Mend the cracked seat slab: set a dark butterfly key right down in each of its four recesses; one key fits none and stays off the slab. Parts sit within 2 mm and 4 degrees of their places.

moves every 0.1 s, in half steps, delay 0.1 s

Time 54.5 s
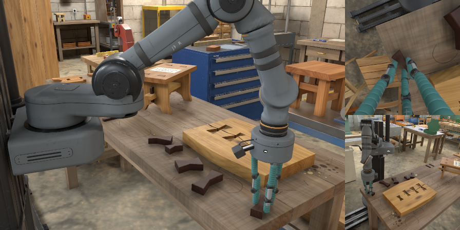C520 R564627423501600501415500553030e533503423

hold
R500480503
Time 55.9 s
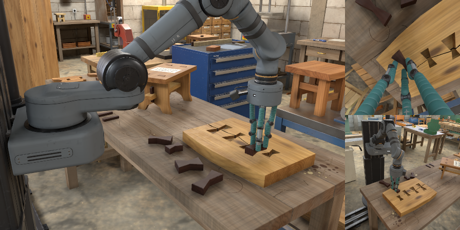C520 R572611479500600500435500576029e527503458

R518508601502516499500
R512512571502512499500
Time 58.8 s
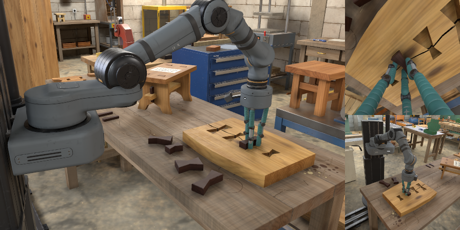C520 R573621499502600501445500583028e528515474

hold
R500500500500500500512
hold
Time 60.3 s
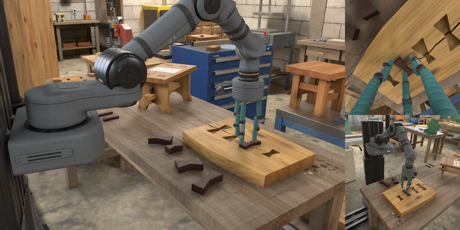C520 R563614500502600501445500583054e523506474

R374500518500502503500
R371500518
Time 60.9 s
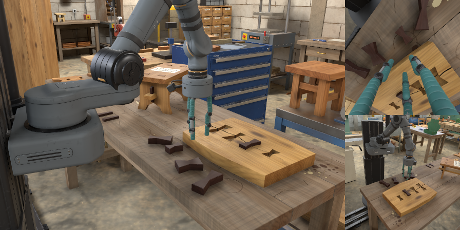C520 R522614507502600501446501584054e501491481

R426528510
R459526505
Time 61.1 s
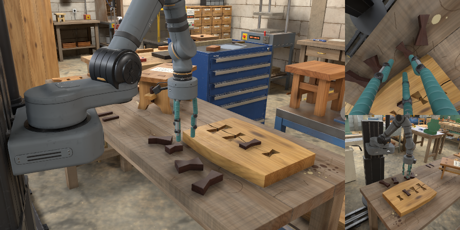C520 R511617508502600500445501584054e495490485

R483516500
hold
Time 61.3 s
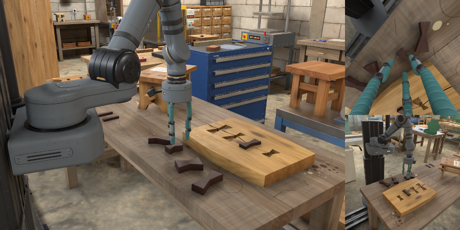C520 R507619508501600500445501584054e494491489

hold
hold
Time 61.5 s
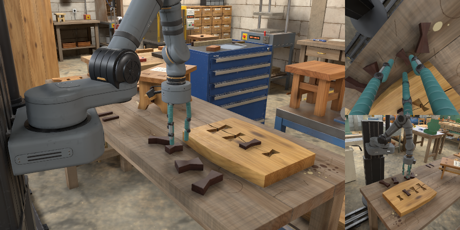C520 R507619508501600500446501584054e494491489

hold
hold
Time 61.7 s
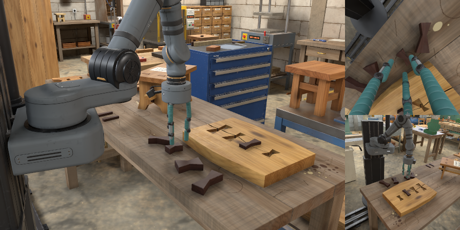C520 R507619508501600500446500584054e494491489

hold
R498524501
R497544502500500500497
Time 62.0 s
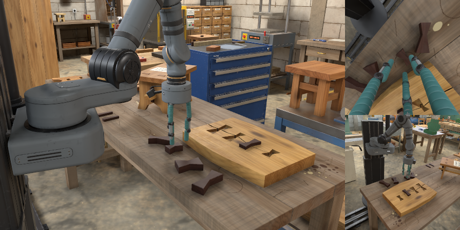C520 R507619508501600500446500584054e494491489

R497540502
R498524501500500500470
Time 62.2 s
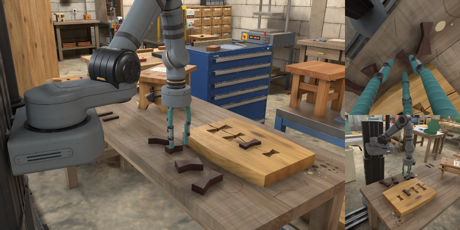C520 R507624508501600500446500584054e496495492

R499512498
hold
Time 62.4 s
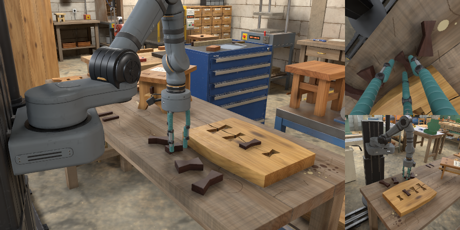C520 R507627509501600500446501584048e497497494

R501502502
hold
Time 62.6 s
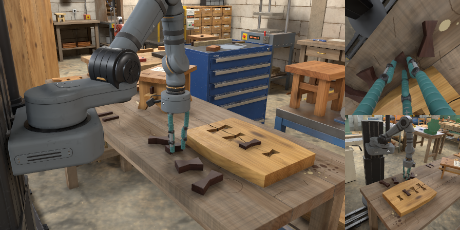C520 R507628508501600500446501584036e497497494

hold
R503480500
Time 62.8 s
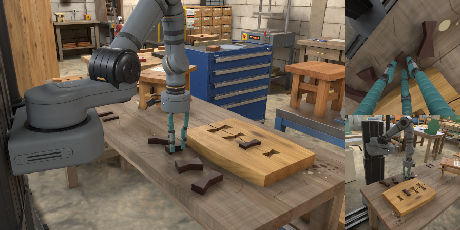C520 R507628509501600500446500584035e497497494

R510456497
R533438488
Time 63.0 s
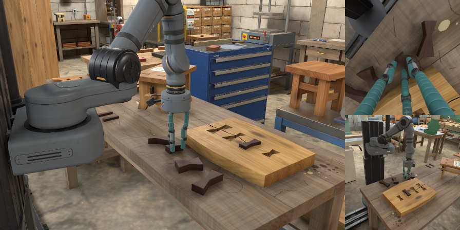C520 R507626509501600500445500584034e496496493

R562432479
R587446473
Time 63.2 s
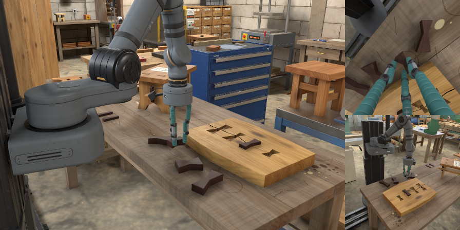C520 R510620508501600500445501584034e496492488

R603464469
R611482465500500500500
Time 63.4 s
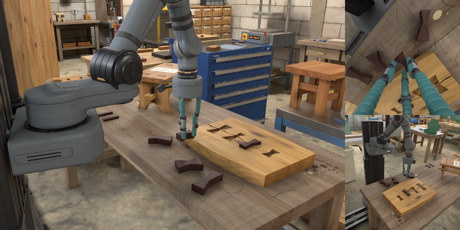C520 R519613505501600500445500584034e498489481

R611494465
R611500465
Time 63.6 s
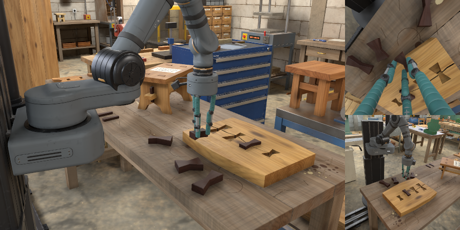C520 R531611501500600500445500584034e504490476

R611502465
R611502465502498499500
